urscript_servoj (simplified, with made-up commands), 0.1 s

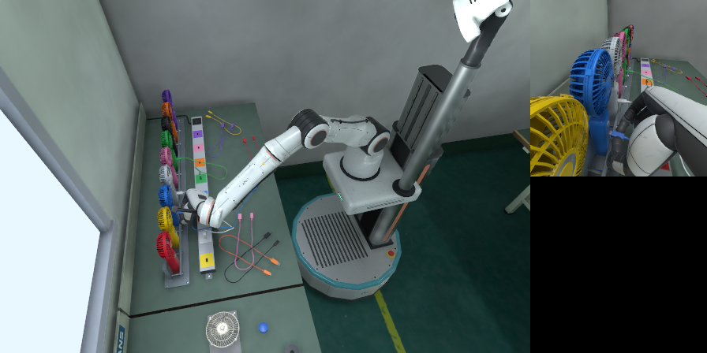R joints -16 54 71 143 -73 -1, 834 28 59, 53 -10 -84, -17 -98 1, 0, tips 26 52 154, 26 80 156, 9 64 89, -15 61 79, -31 60 72. Torso joints 479. Base. Camera 669 787 1137, -15 -62 -77, -97 24 -1
servoj([-0.2856, 0.9369, 1.2365, 2.5008, -1.2693, -0.0122])
rq_move(255)
set_thumb([0.026, 0.052, 0.154])
set_index([0.026, 0.080, 0.156])
set_middle([0.009, 0.064, 0.089])
set_ring([-0.015, 0.061, 0.079])
set_little([-0.031, 0.060, 0.072])
set_torso([0.479])
set_base([0.000, 0.000, 0.0000])

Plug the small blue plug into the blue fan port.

servoj([-0.2864, 0.9363, 1.2330, 2.5019, -1.2717, -0.0134])
set_thumb([0.027, 0.060, 0.151])
set_index([0.027, 0.072, 0.152])
set_middle([0.009, 0.064, 0.088])
set_ring([-0.015, 0.062, 0.079])
set_little([-0.030, 0.059, 0.073])
set_base([0.000, 0.000, -0.0001])
